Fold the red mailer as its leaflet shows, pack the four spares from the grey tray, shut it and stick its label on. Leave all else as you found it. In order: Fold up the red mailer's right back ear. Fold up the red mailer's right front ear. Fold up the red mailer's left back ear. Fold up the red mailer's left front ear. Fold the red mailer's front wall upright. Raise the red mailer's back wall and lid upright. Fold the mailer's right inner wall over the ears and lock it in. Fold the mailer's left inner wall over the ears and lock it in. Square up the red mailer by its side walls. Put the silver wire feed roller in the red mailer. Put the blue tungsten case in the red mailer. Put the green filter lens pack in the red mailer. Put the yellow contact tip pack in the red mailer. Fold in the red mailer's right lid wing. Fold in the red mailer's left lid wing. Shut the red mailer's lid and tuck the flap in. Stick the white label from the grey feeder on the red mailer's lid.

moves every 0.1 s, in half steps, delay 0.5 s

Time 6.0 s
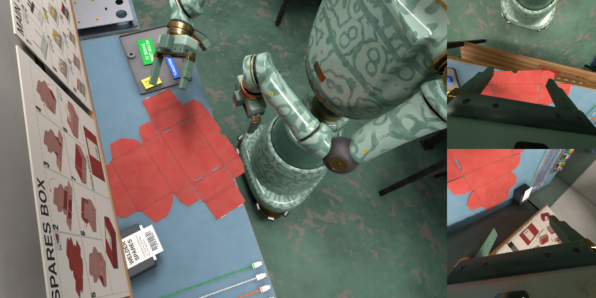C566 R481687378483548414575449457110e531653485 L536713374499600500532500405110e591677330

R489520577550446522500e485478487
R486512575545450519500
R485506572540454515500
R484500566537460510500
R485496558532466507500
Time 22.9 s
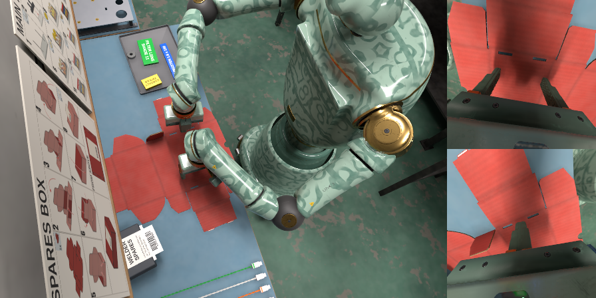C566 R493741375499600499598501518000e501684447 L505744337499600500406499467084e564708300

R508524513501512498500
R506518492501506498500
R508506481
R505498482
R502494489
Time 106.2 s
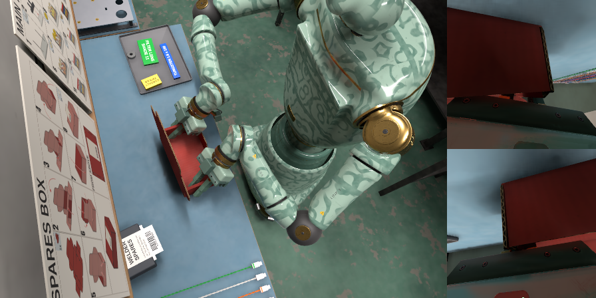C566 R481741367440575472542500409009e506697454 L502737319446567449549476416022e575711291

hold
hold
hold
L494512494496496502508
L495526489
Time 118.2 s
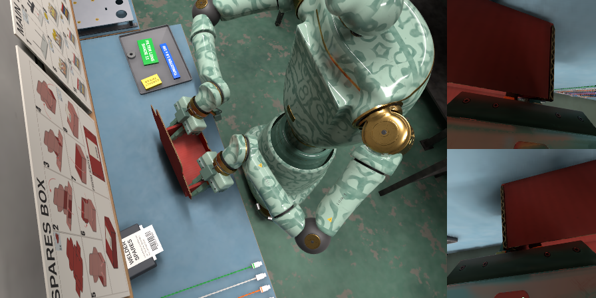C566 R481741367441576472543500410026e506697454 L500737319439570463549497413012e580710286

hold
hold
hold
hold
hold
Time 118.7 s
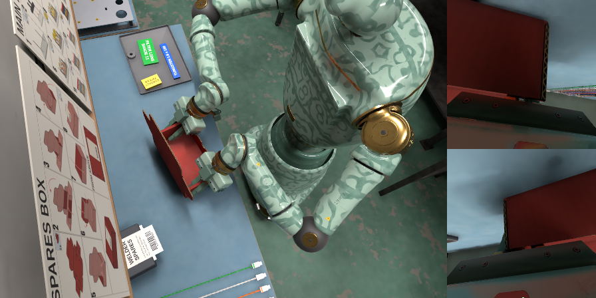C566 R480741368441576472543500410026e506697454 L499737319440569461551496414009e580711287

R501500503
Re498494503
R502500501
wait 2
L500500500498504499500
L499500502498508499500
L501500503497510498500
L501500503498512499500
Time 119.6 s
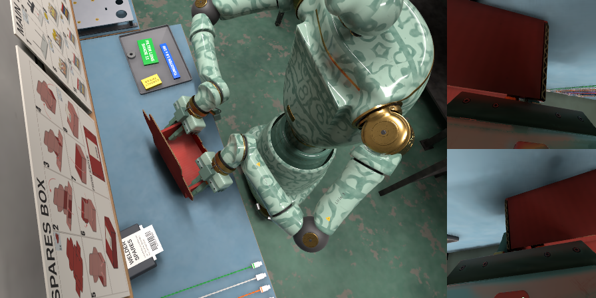C566 R480741368441576472543500410026e505696455 L500737319440569461551496414009e580711287

L499500502498512499500
L499500504498512499500
L499500504498510499500
hold
hold
hold
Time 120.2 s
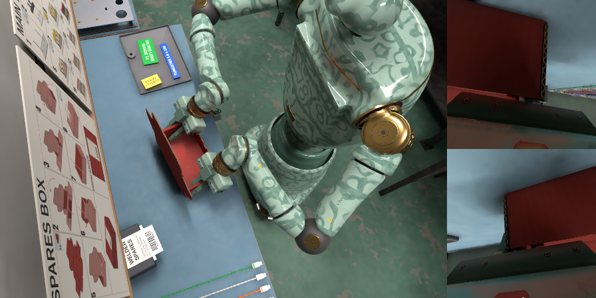C566 R480741368441576472543500410026e505696455 L499738319438569464546496412009e581710286

R493498500509502511500
R487494498519506522500
R482492498524508528500
R484492499524508526500
R488496499515504517496
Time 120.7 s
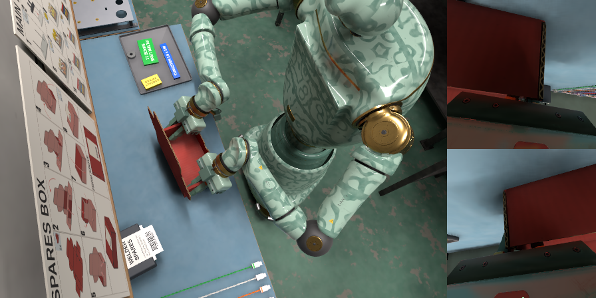C566 R480741368441576472543500410026e505696455 L499738319437570466543495410010e581709285

R496498499
hold
hold
hold
hold
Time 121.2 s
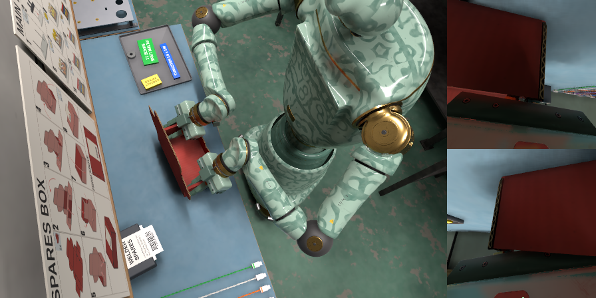C566 R477739368427567488536523410026e506697446 L499738320436570467542495409009e581709284

R499508502
R498522503
R498530503
R498532506
hold
R497530505501502503496
R498530503501502503509
hold
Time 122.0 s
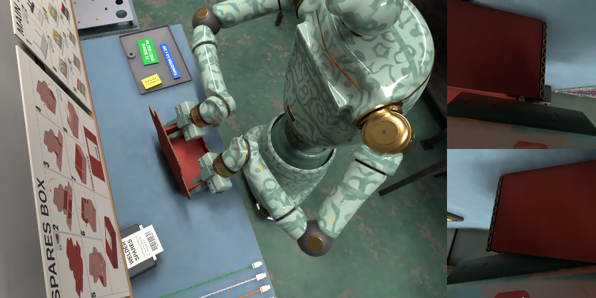C566 R477739368426566488536524410024e506697445 L499738320436570467542495409009e581709284

hold
hold
R496526502
hold
hold
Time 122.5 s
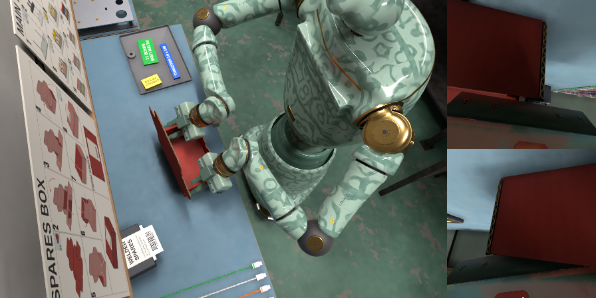C566 R477740368428568488537524410024e506697445 L499738320436570467542495409009e581709284

R503524509497506508500 L499498502497508501507
R512522515497512508500 L498498503497514501500
R521518519499516509500 L498498506500516500500
R521516519499514509500 L499498504500514500500
R512516511 L499498502498510499500
R506512506499504509510 L500498500498504499520
R504500501500502507507 L500498500
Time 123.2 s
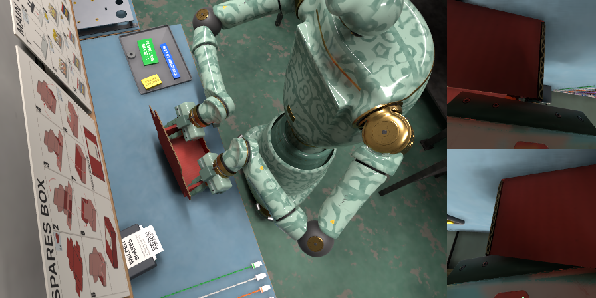C566 R477740368428569490535524409025e507698445 L499738320435569468540495408010e582709284

R508484498499500504500 L500498500500502500500
R511470498496500492500e493488503
R516462501495498479500e487478508 L502496501501500498500
R518462505494498469500 L509484504503496488500e484488502
R518464505495498465500 L516472508507492476500e471480504
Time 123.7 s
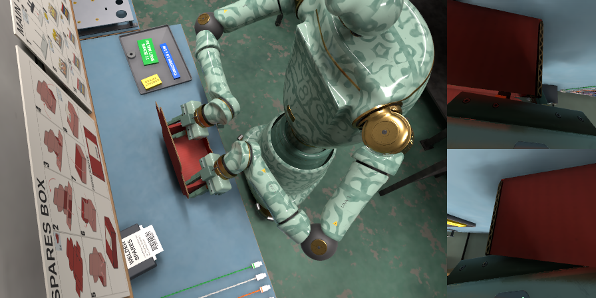C566 R481740371427569496528524407035e508701444 L499738321433569473533495406030e583707282

R519464503496498463500 L519464511509492472500
R515464510496496466500 L520464509510492471500
R500470546497498479500 L520464509508492470500
R481476586 L522464507509494472516
R467486606501500491500 L523470491507504483500
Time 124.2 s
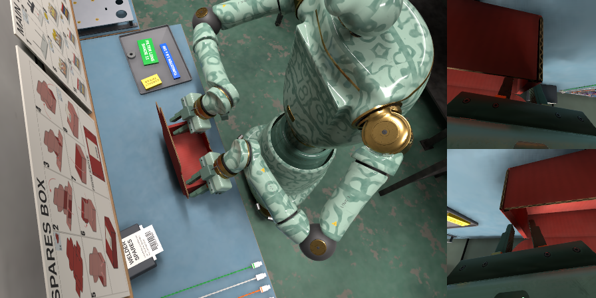C566 R484732371440580493532515407032e506698445 L500735321438574474533495406030e582706282

R458496605506500484503e508496595 L523482472505518496500
R448504595506500480500 L520492470505528503500
R439512594506500480506 L514494476504534508500
R436516592506498480500 L511494483506536509500
R435516589506498480506 L511494483506536509500
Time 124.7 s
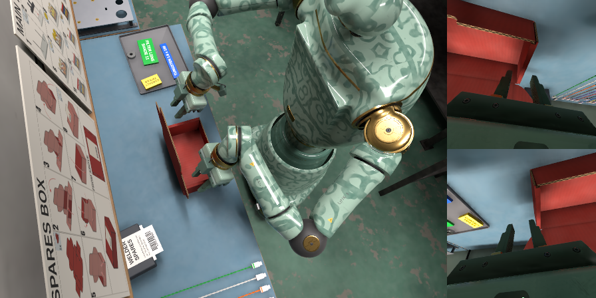C566 R484724384458590489536506407032e504691456 L505726323459589478537494407046e573698283

R435516586506500480500 L511492481504536508500
R434516588506500480503 L510492482504536508500
R434516588506500480500e503498507 L508490484506536509500
R436514587505498482500 L507490483506536509500
R440514582507498483500 L505490482504536508500e538496490
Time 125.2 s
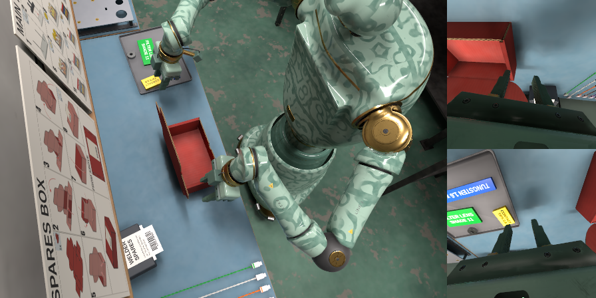C566 R469726409475597493539503408047e507690477 L510723317451587495510499400046e586698275

R445510574506500484500 L505488482504536508500e532498492
R453508560504500491500 L503488481506536509500
R465506541 L502488482506536509500
R480502523 L501486484504536508500
L500486483504536508500
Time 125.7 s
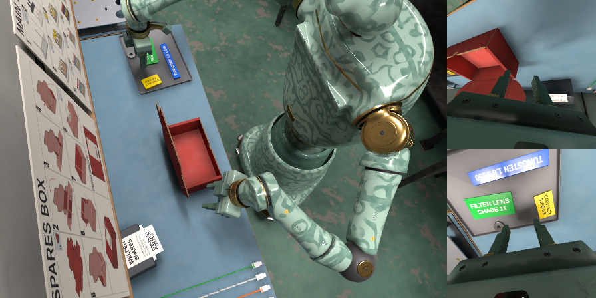C566 R451730433494600497540500408050e508689482 L512721312446583516476503403046e600697269

R500498500502500501500 L498486482506536509500
L497486483506536509500
L496486485504536508500
L498486484504536508500
L498484484504536508500
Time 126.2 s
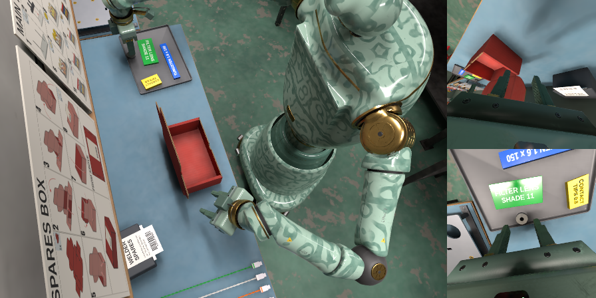C566 R442732445501600499540499408050e506686478 L512717307449578538445505416046e607696268

L498484484504536508500
L497486483506536509500
L498486484506532509500
L498490492504520505500
hold
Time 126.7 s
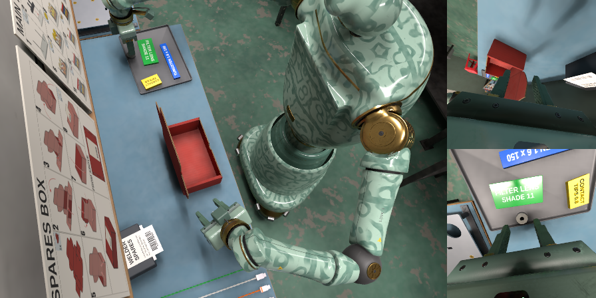C566 R442732445500600500540500408050e506686477 L511713302460572557420503440046e603696268

hold
hold
hold
L503498499
hold
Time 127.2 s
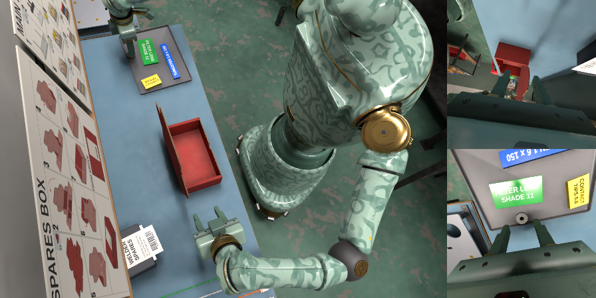C566 R442732445500600500540500408050e506686477 L510710299472566569407500463046e595695270

hold
L502498501
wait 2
R503522499
R506544499
R504548501
R504538501
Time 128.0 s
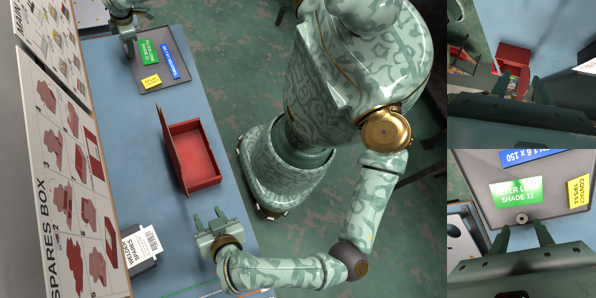C566 R442732445500600500540500408050e506686477 L511710299472567569407500462046e595695270

R503526499
R502518501
R502510501
hold
hold
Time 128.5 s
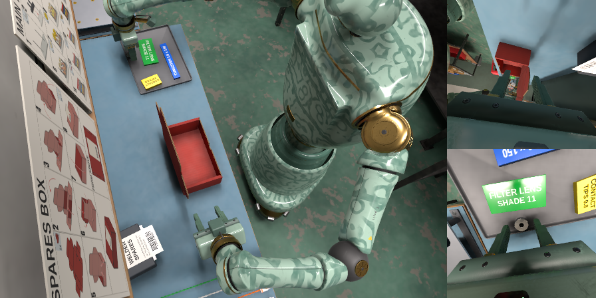C566 R442741445501600500540500408050e507690477 L511710299472567569407500462046e595695270

R502500501500500500475
hold
hold
hold
hold
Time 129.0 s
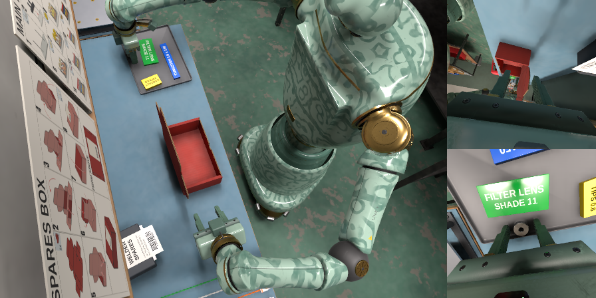C566 R443744445500600500540500408050e507692477 L511710299472567569407500462046e595695270

R500500500500500500495
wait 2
R503456499
R508414491500498500500
R531412468500490500500
R555438443500482500500
R570464429499476497500
R577478422499474497500
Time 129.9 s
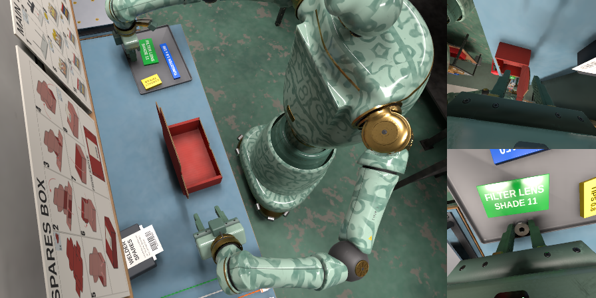C566 R443743445500600500540500408029e507692477 L511710299472567569407500462046e595695270

R581484419498472499500
R581484419498472499500
R578486420499472497500
R578486420501472498500e489500463
R578486420500472500500
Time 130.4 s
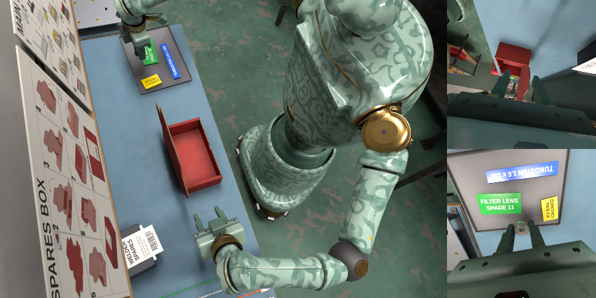C566 R455727432500600500552500415029e506686480 L511710299472567569407500462046e595695270

R579486416498472499500
R573488414498472499500
R564492408498472499500e490500426
R556494403500472500500e493504413
R549498398500474500500e499504405
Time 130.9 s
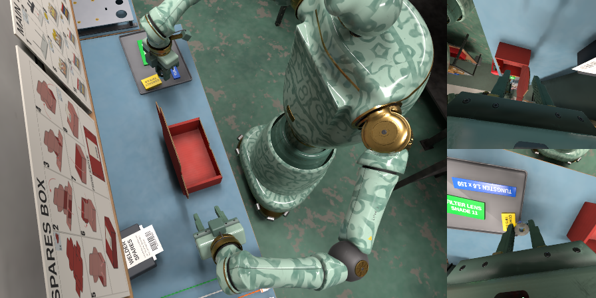C566 R475723411500600500572500431029e504685475 L511710299472567569407500462046e595695270

R545500398500478500500e504504401
R542500398497486501500
R544500399497494501500
R542506403
R532534420e533528423
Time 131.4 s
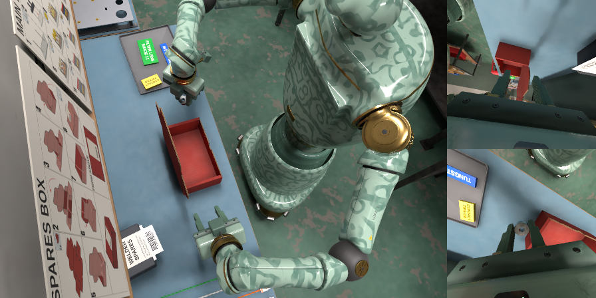C566 R492721386500600500587500452029e501684457 L511710299472567569407500462046e595694270

R516566443
R504580469
R498576489
R496560499
R496544502499500502500
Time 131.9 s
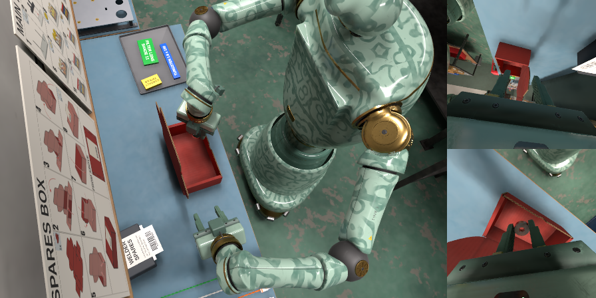C566 R503723359501600500592500460029e505684431 L511710299472567569407500462046e595695270

R497524501
hold
hold
hold
hold
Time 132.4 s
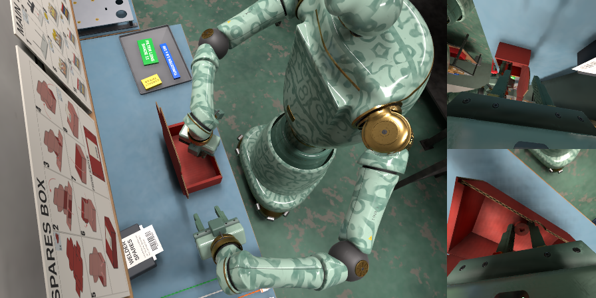C566 R504742353501600500591499459029e512697423 L511710299472567569407500462046e595694270

hold
R501496503
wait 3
R500498500500500500510
hold
hold
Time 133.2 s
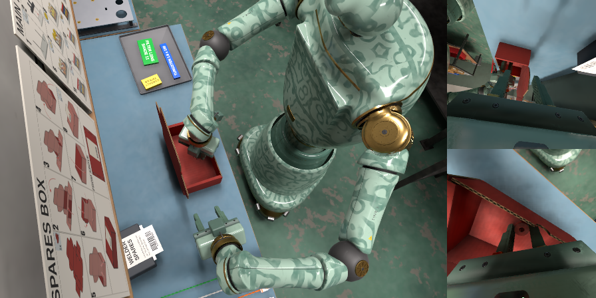C566 R504744353500600500591500459029e513698424 L511710299472567569407500462046e595694270

hold
R502476501
R502432501
R494406516500496500500e472446510
R486410539500488500500e467448531
R474436567501480498500e466464557
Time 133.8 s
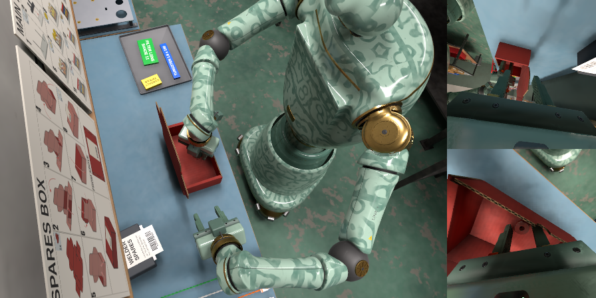C566 R504743353500600500591500459039e513698424 L511710299472567569407500462046e595694270

R467468589501474498500e472488580
R463490601500472500500e481506593
R463498605500470500500e488514596
R463500605501470498503e495514593
R461502604501470498500e497504594
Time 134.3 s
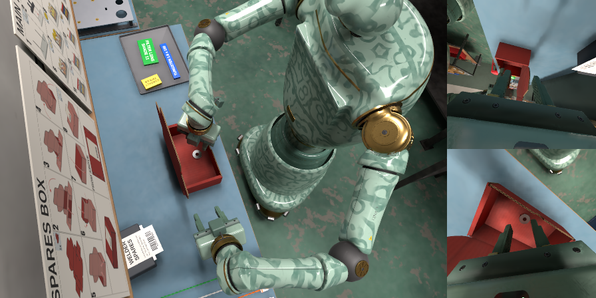C566 R502727357500600499593500463039e507689427 L511710299472567569407500462046e595695270

R463506605503470499500e503498596
R467508606503470499500e512506593
R469512607501470498504e523518588
R472518606500470500500e530526585
R473522605500472500500e534526578
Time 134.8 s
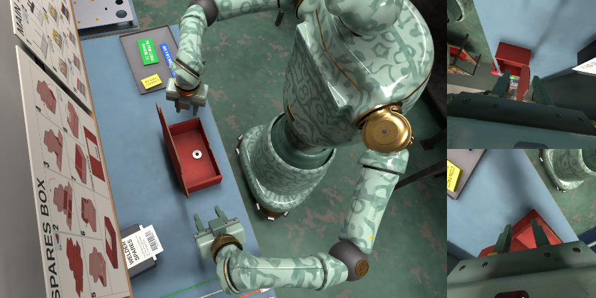C566 R493723382500600499599500488042e503689451 L511710299472567569407500462046e595694270

R473522605500472500500e537524573
R475520601502472501500e540520566
R478520594502474501500e538518555
R481516579500480500500e533514544
R486514560e525510531
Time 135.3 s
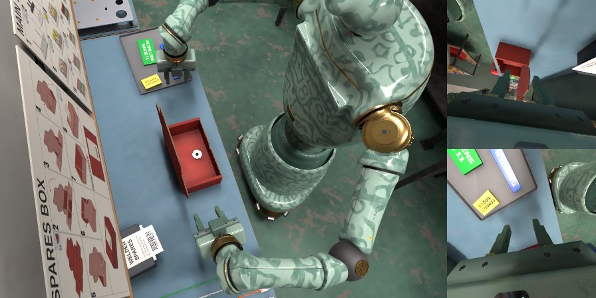C566 R484725411500600499599500516046e507693475 L511710299472567569407500462046e595695270

R489508541e515504520
R497502519502500501500e506500509
hold
hold
hold
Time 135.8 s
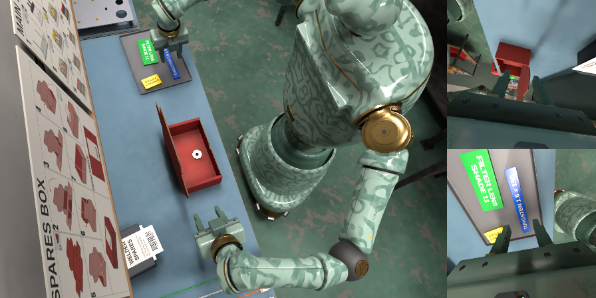C566 R477731436500600499592500539046e517698492 L511710299472567569407500462046e595695270

hold
hold
hold
R501500498
hold
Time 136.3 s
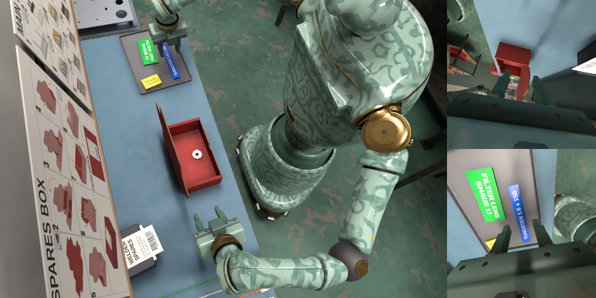C566 R476732442500600500592500540046e520699495 L511710299472567569407500462046e595695270

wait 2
R504522493
R509544487500498500500
R509548487
R504538493
R504530498
R503520499e510520492
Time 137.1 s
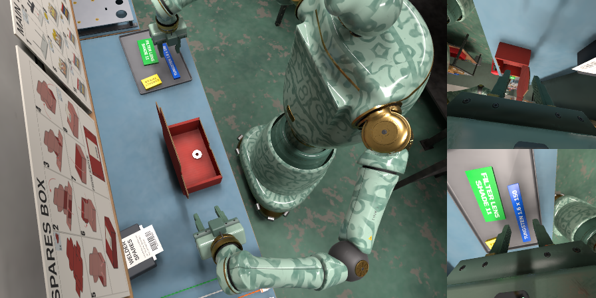C566 R476732441500600500592500540046e520699495 L511710299472567569407500462046e595695270

hold
R502502501
hold
R502500501500500500475
hold
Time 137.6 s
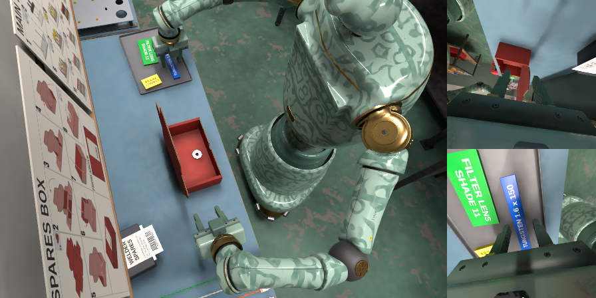C566 R477743439500600500591500541046e523706492 L511710299472567569407500462046e595695270

hold
hold
R500500500
hold
hold
R499456497
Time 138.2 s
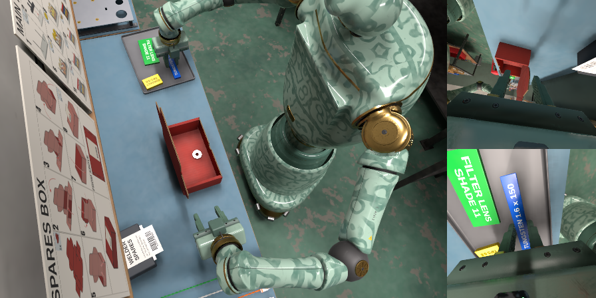C566 R478744439500600500591500541023e523708492 L511710299472567569407500462046e595695270

R502416489
R511412462498500503500
R520438431498502506500
R523460409497502508500e463484448
R525474401496502509500
R528478398495502511500e465486438
R528478398495502511500e467482434
